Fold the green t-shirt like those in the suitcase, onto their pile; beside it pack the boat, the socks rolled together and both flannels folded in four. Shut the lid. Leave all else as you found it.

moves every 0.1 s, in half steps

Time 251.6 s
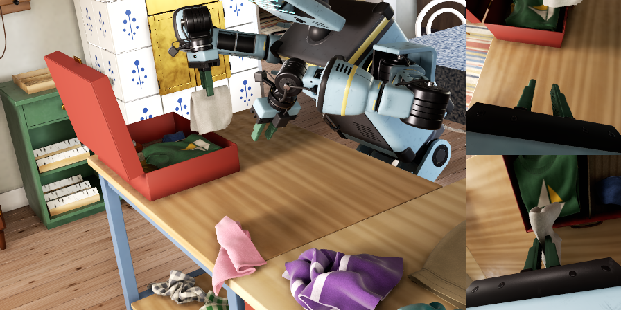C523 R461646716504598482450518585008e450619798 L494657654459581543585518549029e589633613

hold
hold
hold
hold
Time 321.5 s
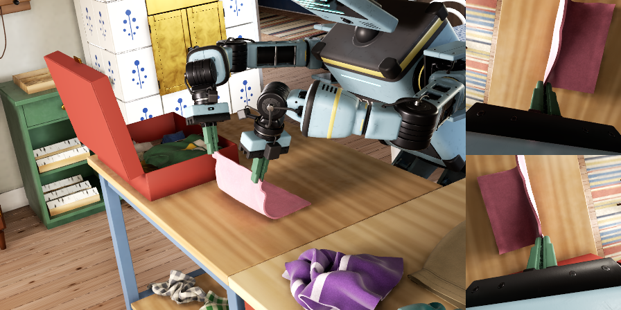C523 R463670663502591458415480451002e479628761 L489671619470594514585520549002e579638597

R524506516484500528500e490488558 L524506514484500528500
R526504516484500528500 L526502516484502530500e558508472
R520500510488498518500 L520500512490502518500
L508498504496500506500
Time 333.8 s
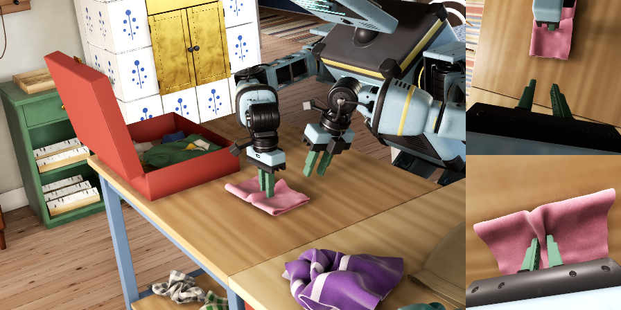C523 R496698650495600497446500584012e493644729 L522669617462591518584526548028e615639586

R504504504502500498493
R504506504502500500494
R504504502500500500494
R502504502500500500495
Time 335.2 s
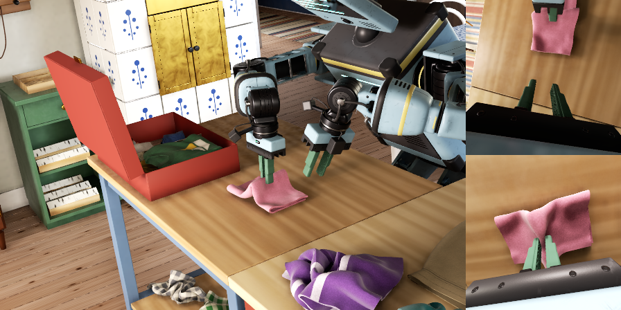C523 R496688652495600497446500584010e492639730 L522669617462591518584526548028e615639586

R500458508
R500458510
R498456514
R498454518500502498500
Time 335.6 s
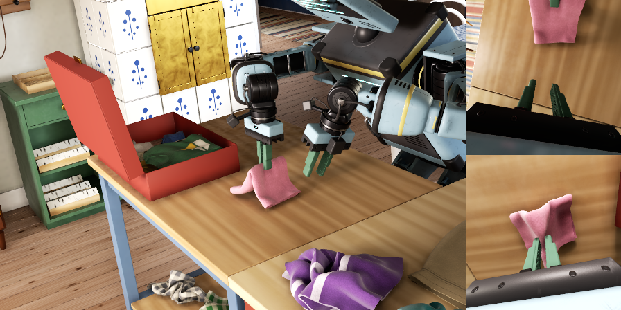C523 R496678654495600497446500584010e491635731 L522669617462591518584526548028e615639586

R498452520498502498500
R498452522498502498500
R496454526498502498500e488476522
R494452526498502498500e488472528
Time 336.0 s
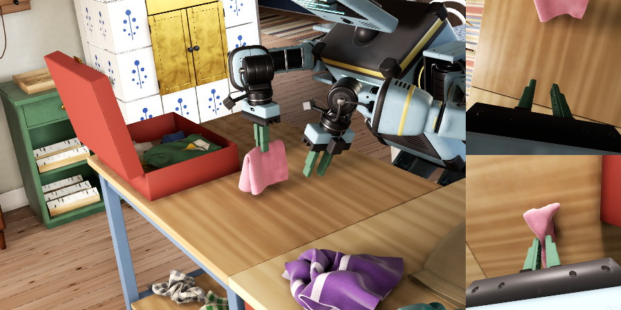C523 R495668659496600495447502585010e489630736 L522669617462591518584526548028e615639586

R494454528498502498500
R494454530498502498500
R492458532496502498500e488472534 Le500500500
R488460534496502498500e488464540
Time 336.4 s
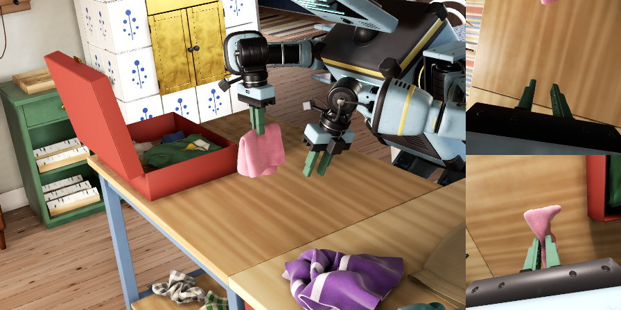C523 R494660665497600493448504586010e486624743 L522669617462591518584526548028e615639586

R488464536496502496500e486474546
R486464536494502494500e486484542
R486464536494500496500
R484468536494500496500
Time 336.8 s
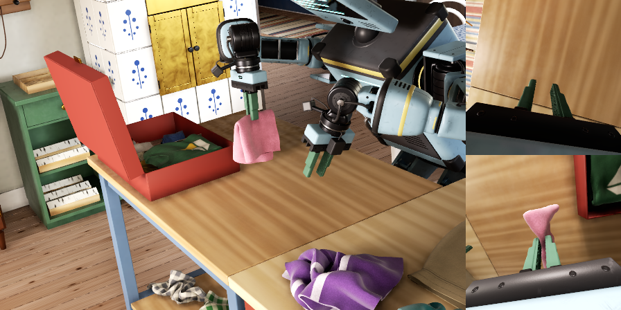C523 R491651674500599489449510586010e483620752 L522669617462591518584526548028e615639586

R484464536494500496500
R486468536494500496500
R492480522
R498494508
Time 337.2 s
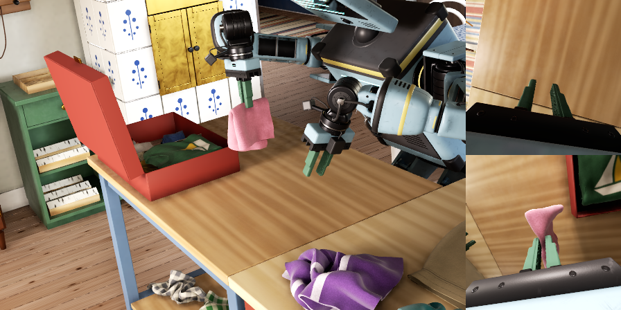C523 R488645680502599485450514585010e481619759 L522669617462591518584526548028e615639586

hold
hold
hold
B500499500
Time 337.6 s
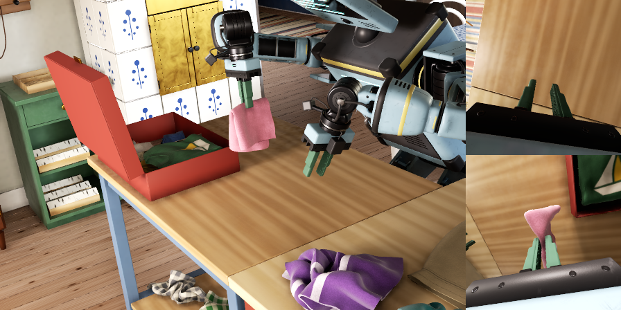C523 R488645680502599486450514585010e481619759 L522669617462591518584526548028e615639586

B501497500
B502492500
R498500500 B504486500
B506480500
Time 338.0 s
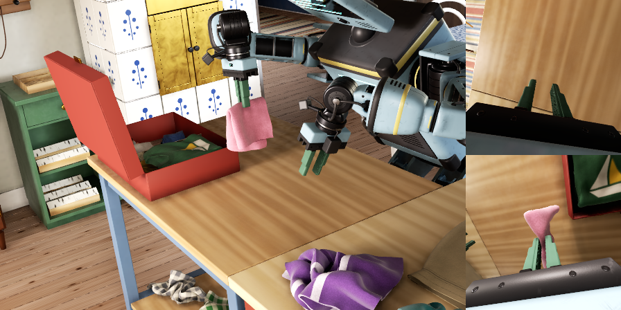C523 R485645683502599486450513585010e479619762 L519669620462591518584526548028e613639588

B507475501
B508471501
B509469501
B509466500
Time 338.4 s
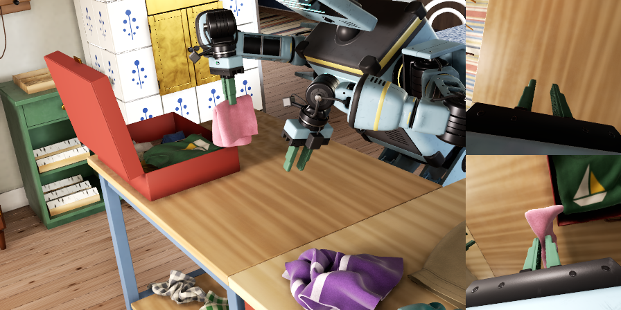C523 R476645692502599486449514585010e470619770 L510669629462591517584526548028e604639597

B509465500
B510464501
B510465501
B510466501
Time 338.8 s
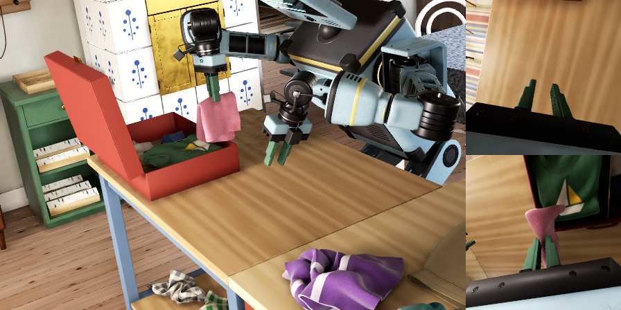C523 R465645703502599486449514585010e459619781 L498669640462591517584526548028e593639608

B509469500
B508472500
B506477501
B505481501
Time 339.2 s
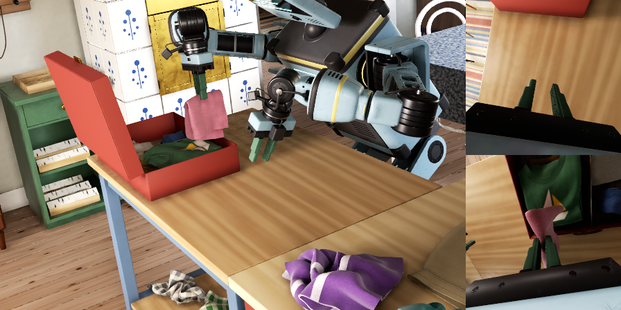C523 R456646711503599485449514585010e450619790 L490669648462591517584526548028e584639617

B504487500
B502492500
hold
hold
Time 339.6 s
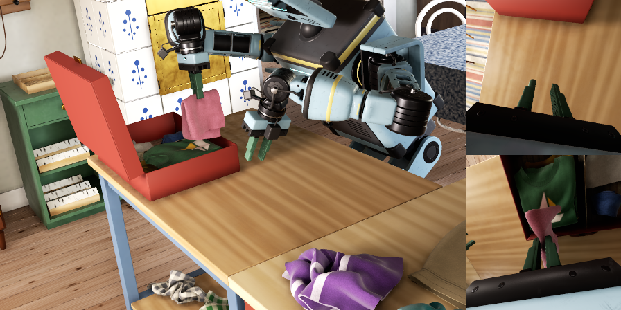C523 R454645713502599486449514585010e447619793 L488669650462591517584526548028e581639620

hold
hold
hold
hold
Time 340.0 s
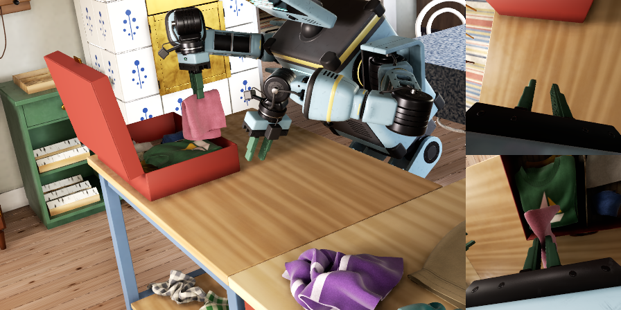C523 R454645713502599486449514585010e447619793 L488669650462591517584526548028e582639620

hold
hold
R478502490496500498500
R458502480494500496500
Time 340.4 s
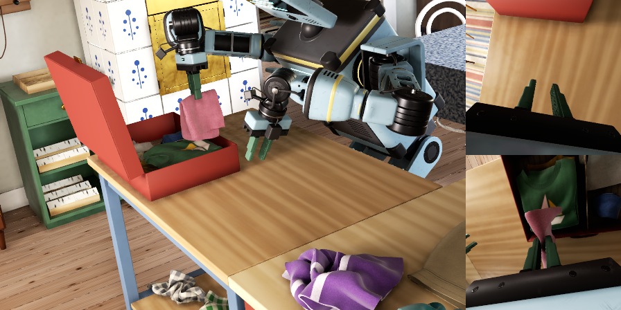C523 R451646712503599484449516585010e447619792 L488669650462591517584526548028e582639620

R450504474494500496500
R450502474492500496500
R450502474492500496500
R450502474492500496500
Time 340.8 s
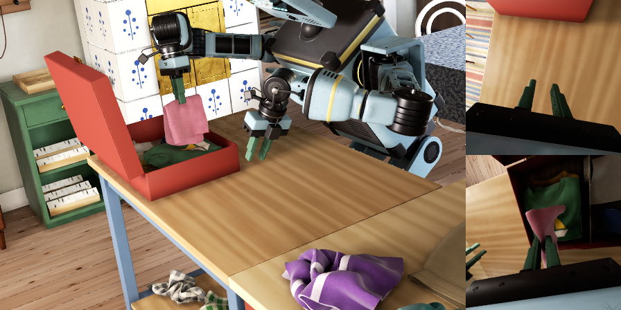C523 R440646706507598479450521584010e447621789 L488669650462591517584526548028e582639620

R450502474492500496500
R452502476492502498500
R458508482
R464512486498500500500
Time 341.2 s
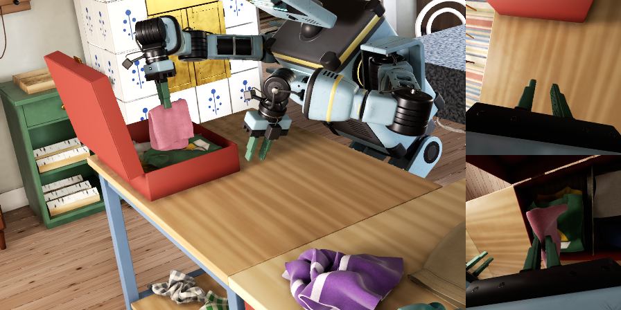C523 R430648702508597475451526583010e449622784 L488669650462591517584526548028e582639620

R468514488
R468514490
R468512490
R470512492
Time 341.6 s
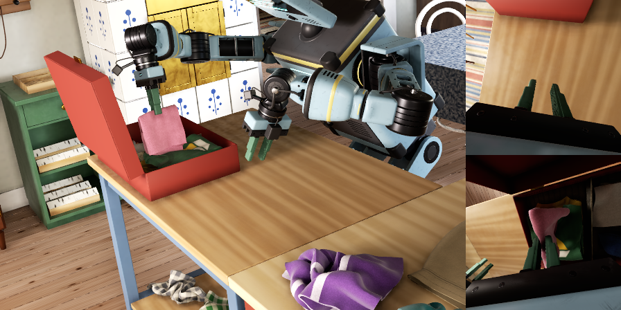C523 R423651699509596475451526583010e450623779 L488669650462591517584526548028e582639620

R478518496498500500500
R488522502496500498500e494510510
R490522508494500498500e486510522
R490522514494500498500
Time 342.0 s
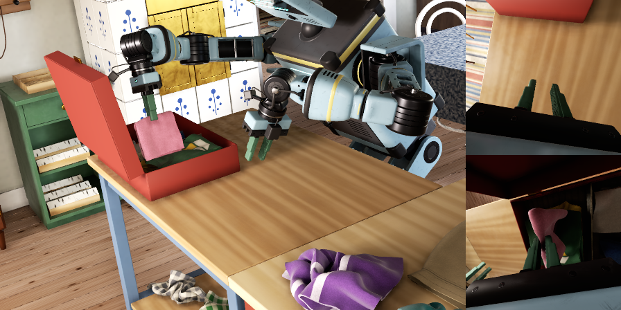C523 R421654700509596473451528582010e450625780 L488669650462591517584526548028e582638620

R490524518494500496500
R488520522494500496500
R482518530494500496500
R478520538494500496500
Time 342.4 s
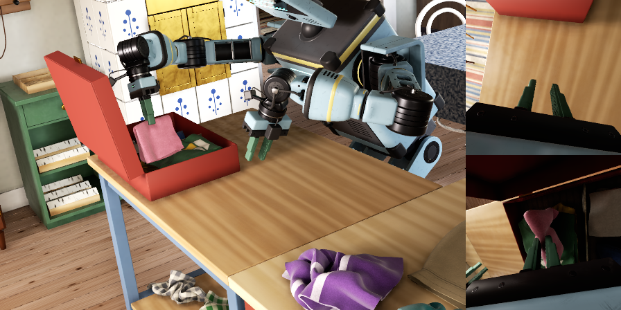C523 R417660706512594468452534581010e446629787 L488669650462591517584526548028e582639620

R476520544494498496500
R476522544494498494500
R476526540494500494500
R478530536494500496500
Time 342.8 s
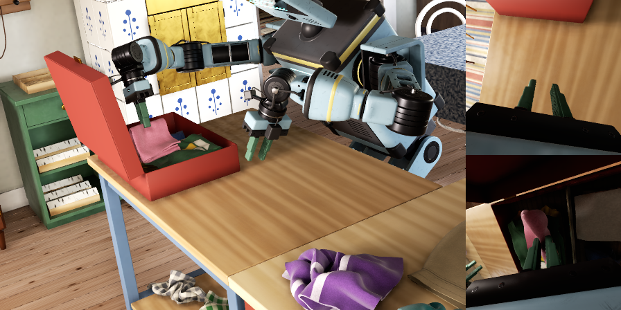C523 R412665715515592464452539579010e443634797 L488669650462591517584526548028e582639620

R480532534492500496500
R482534532492500496500
R482534530494500496500
R482532528496500498500
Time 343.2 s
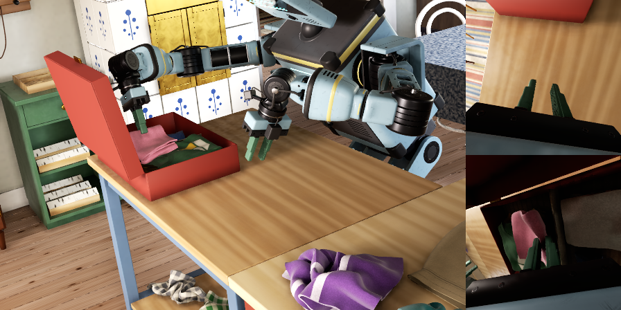C523 R408671721518590460453544577010e442640804 L488669650462591517584526548028e582639620

R484532526496500498500e498514528
R486530526496500498500
R486528526496500498500
R486526524
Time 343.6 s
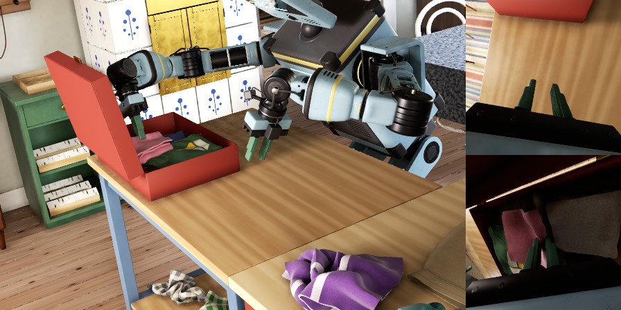C523 R405678728519588457454547575010e442644810 L488669650462591517584526548028e582639620

R484522524
R484520526
R486518526
R486516526
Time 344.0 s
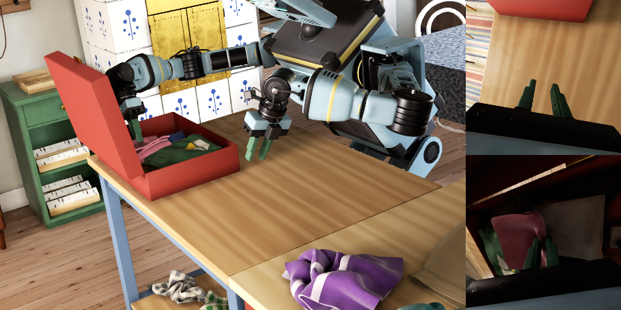C523 R402683733519588457454547575010e442646813 L488669650462591517584526548028e582639620

R484512524
R484510524
R486506526502500500500
R486506526504500502500
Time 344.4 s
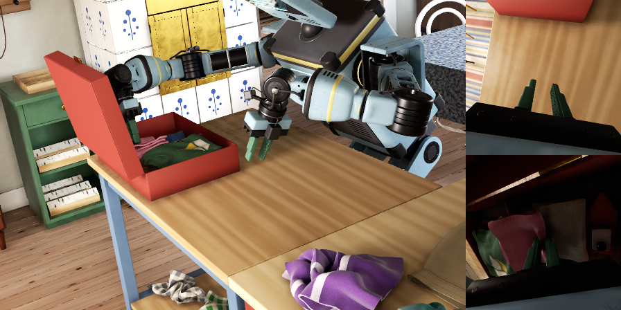C523 R398685739519589458454546576010e442647816 L488669650462591517584526548028e582639620

R486504526506500504500
R486502524506500504500
R490500514504500502500
hold
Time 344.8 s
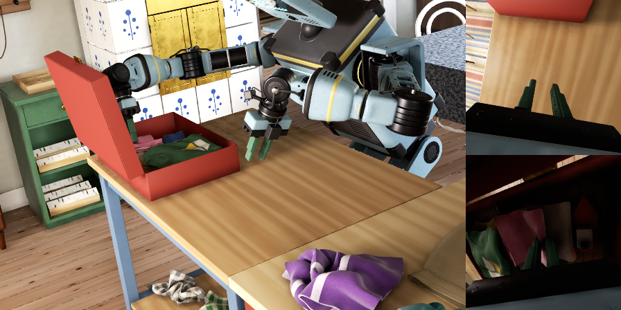C523 R396685743517590461453542577010e442646817 L488669650462591517584526548028e582639620

hold
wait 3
R502500500
hold
R502500500
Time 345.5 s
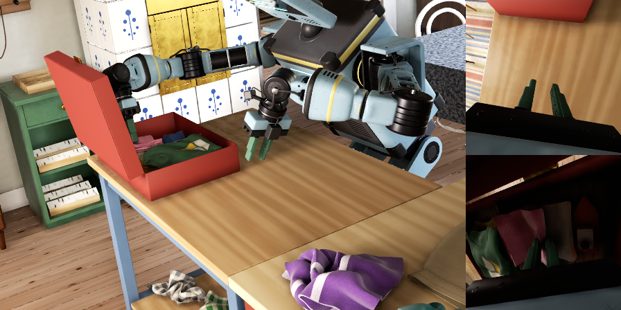C523 R396685742517590461453542577010e442646817 L488669650462591517584526548028e582639620

hold
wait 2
R496500506502500502500
R492502510504500502500
R492500512506500502500
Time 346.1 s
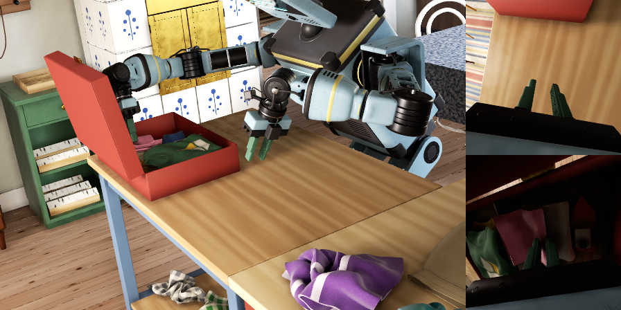C523 R396685744516591462453541578010e442646817 L488669650462591517584526548028e582639620

R494500512506500504500
R492502512504500504500
R492502514504500502500
R492502514504500502500
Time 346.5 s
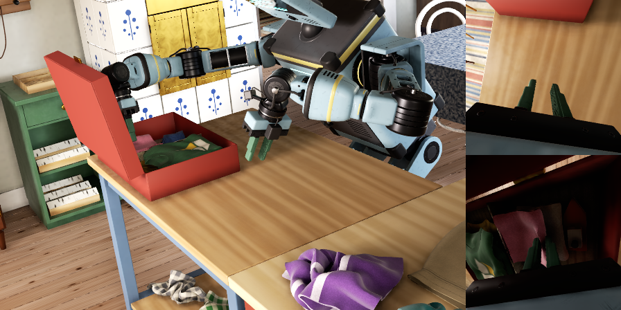C523 R394686746514593465452537579010e442646817 L488669650462591517584526548028e582639620

R494500512504502502500
R494502510504502502500
R494502510
hold
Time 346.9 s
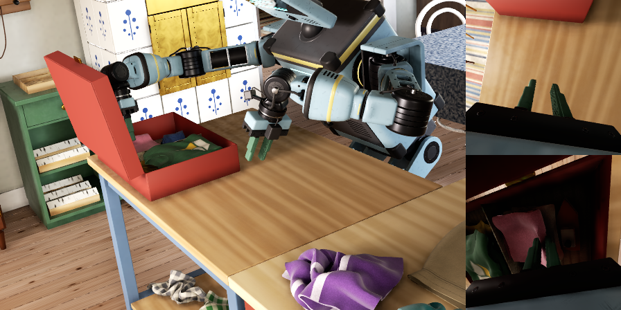C523 R393686749513594467452535581010e442645818 L488669650462591517584526548028e582639620

R498500502
hold
R500500500
hold
R498500504502500502500e500490504
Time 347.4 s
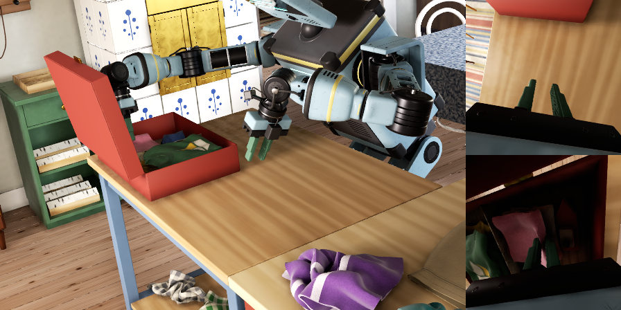C523 R393686749513594467452535581010e442645818 L488669650462591517584526548028e582639620

R498500506
R496500506502500502500
R496502504
R498502502
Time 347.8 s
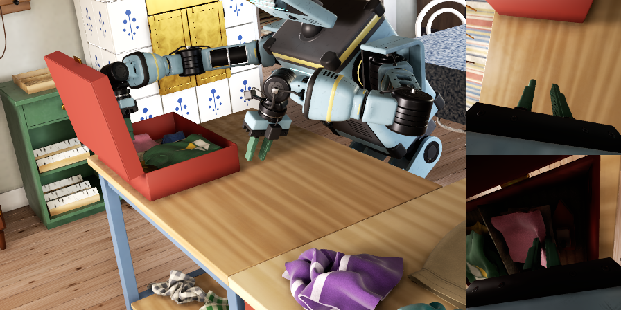C523 R392686750512594469452533581010e442644819 L488669650462591517584526548028e582639620

hold
hold
hold
R502498498500500500510
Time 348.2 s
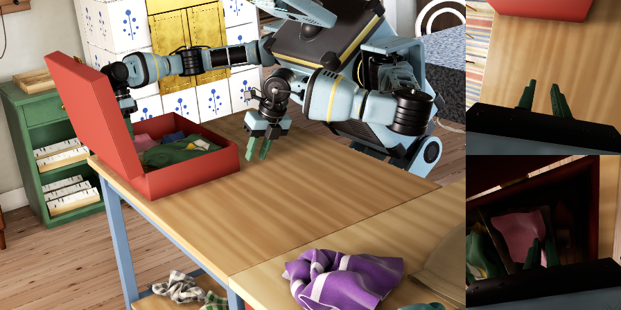C523 R392686750512594469452533581010e442644819 L488669650462591517584526548028e582639620

R504496494500500500518
R504496492
R504496490
R504498494
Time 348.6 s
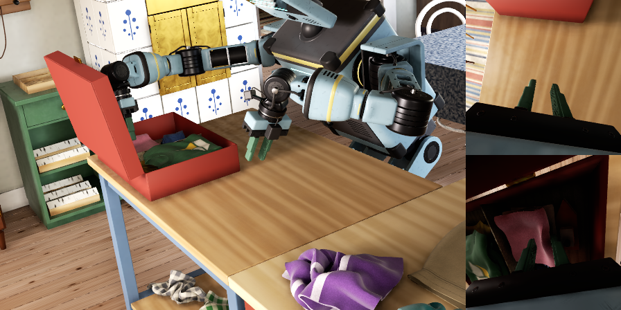C523 R393685748512594469452533581028e442644818 L488669650462591517584526548028e582639620

R502498498
R498492504
R498482506
R498478508
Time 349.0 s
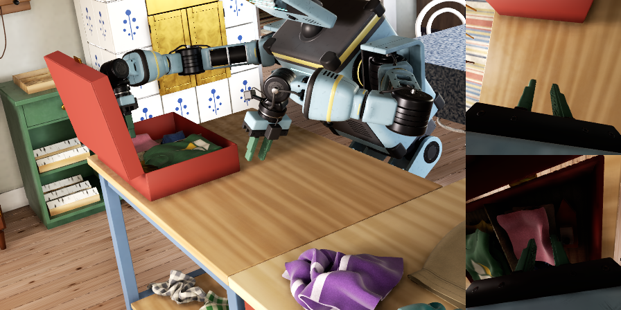C523 R393683749512594469452533581028e442643818 L488669650462591517584526548028e582639620

R498478508
R496478508
R496478506
R498478506
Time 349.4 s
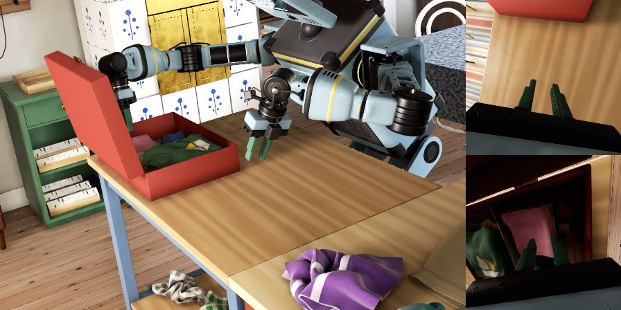C523 R392679751512594469452533581028e442641819 L488669650462591517584526548028e582639620

R500476504502498502500
R510464488506494508500
R524450470512490516500
R530440462516488520500
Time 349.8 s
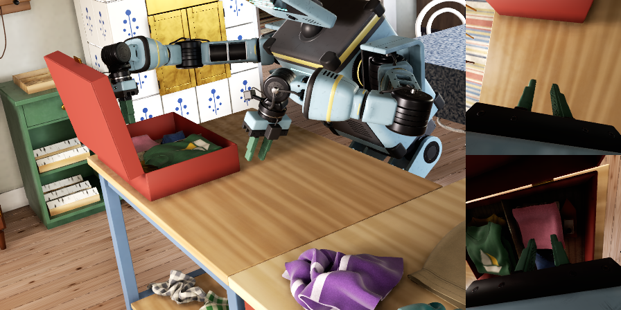C523 R394671748507596473446526580028e442637817 L488669650462591517584526548028e582639620

R530440462516488522503
R530442462514486522500e502456470
R528446466512488520500
R518464478508492512500
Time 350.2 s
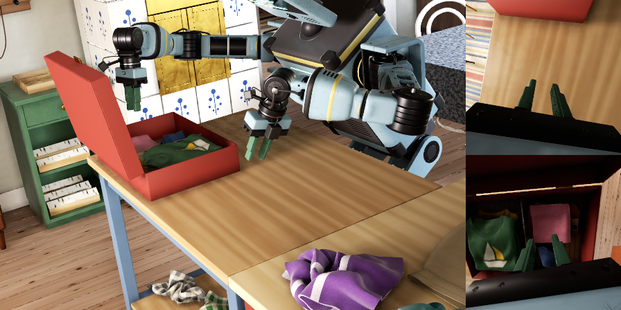C523 R401657739492599485436507576031e442628811 L488669650462591517584526548028e582638620

hold
R498500500
hold
hold
hold
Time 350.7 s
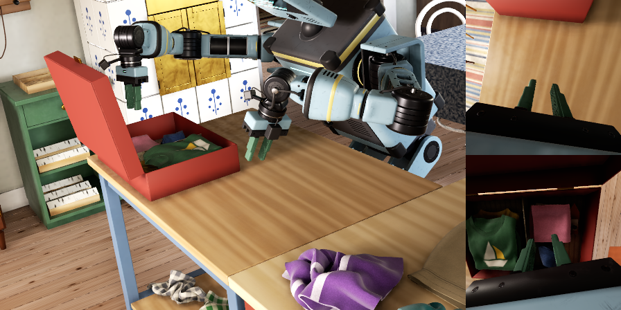C523 R401657739492599485435506576031e443627810 L488669650462591517584526548028e582638620

R504486488500492510500
R510472476502482522503
R512464470502476528500
R512466468500476528500
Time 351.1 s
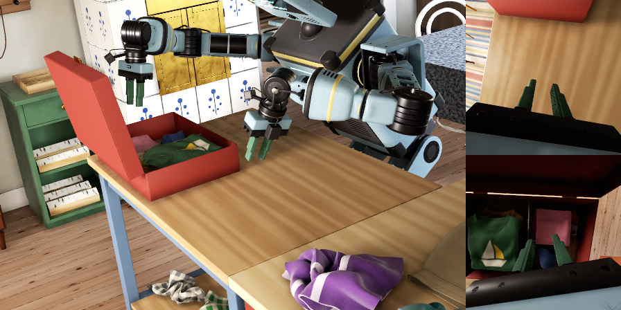C523 R403652735481597485427496568034e443625809 L488669650462591517584526548028e582638620

R512466470500476526500
R512464470502478526500
R512464468502478526500
R512464468500476526503
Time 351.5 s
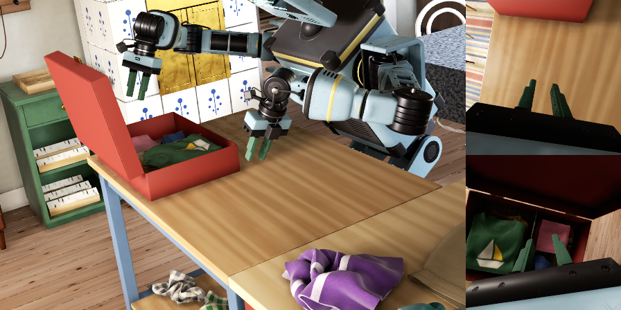C523 R405644728465592481419480555034e444621808 L488669650462591517584526548028e582638620

R512464470500476528500e506476502
R512464470500478528504e506478500
R512462470500478526500
R512462468500476526500
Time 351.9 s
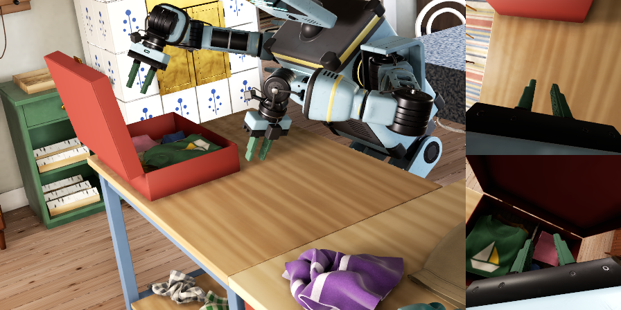C523 R408636721451583474416463540039e445617807 L488669650462591517584526548028e582639620

R510464466502476526500
R508464466502478526500
R502464468504482528500
R494468468508484530500
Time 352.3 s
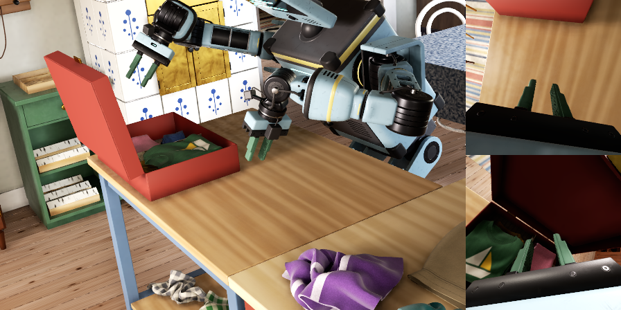C523 R409628714440573467420446525039e446615805 L488669650462591517584526548028e582639620

R490470468508486530500
R486468468508486530500
R486466468508486530500
R486468466508486530500
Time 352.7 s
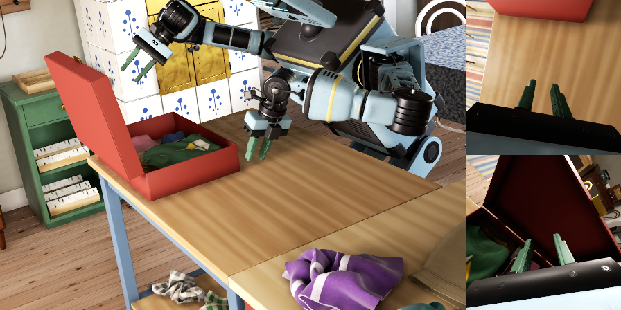C523 R407621707429560464432428513039e447612800 L488669650462591517584526548028e582639620

R488468466510488532500
R488468466510488532500e510484482
R488466466508486530500e510482486
R488466466508486530500
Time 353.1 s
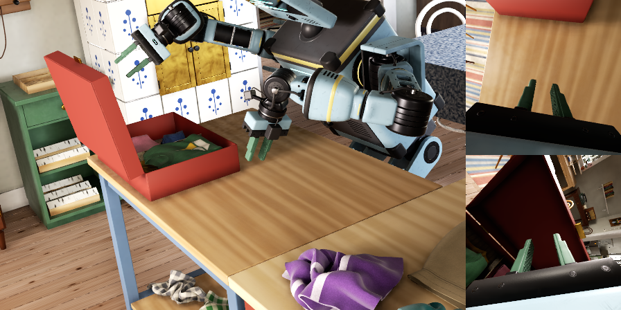C523 R404615700421547461448415503039e449609796 L488669650462591517584526548028e582639620

R488466466508486530500
R490468466508486530500
R488468466508486530500
R490470468508486528500
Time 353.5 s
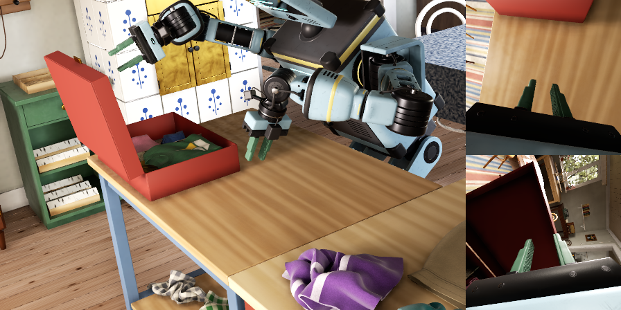C523 R401607692416530454471405491039e451607793 L488669650462591517584526548028e582639620

R494482480506492518500
hold
R500498500
hold
hold
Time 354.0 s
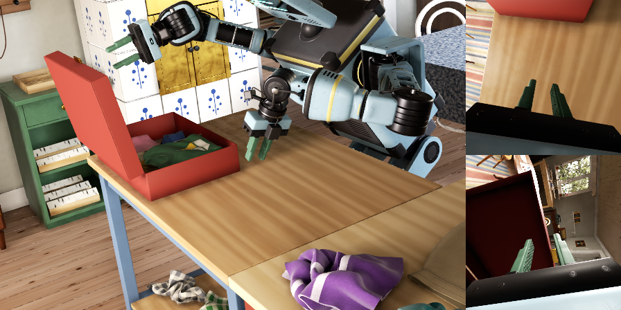C523 R401605690416524452479403488039e451607792 L488669650462591517584526548028e582639620

hold
R482504490498500502496
R462508478498500504491
R454512472498500504500
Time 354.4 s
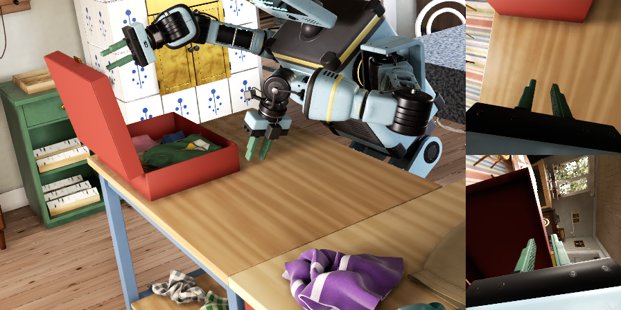C523 R395606687415522452481403489030e451609789 L488669650462591517584526548028e582639620

R458510474498500504500
R468506482
R478506488
R482504490
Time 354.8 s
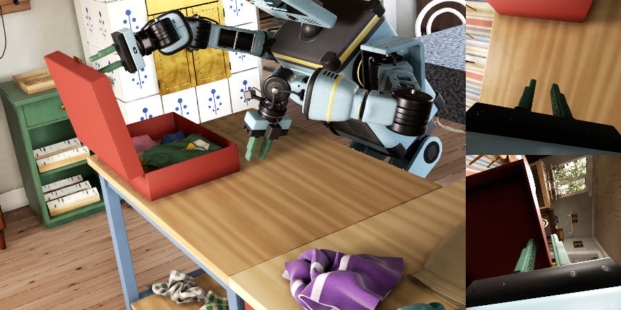C523 R389607683415521452482402489030e452612784 L488669650462591517584526548028e582639620

R482504490
R482504490
R484504488
R482504490e508500488
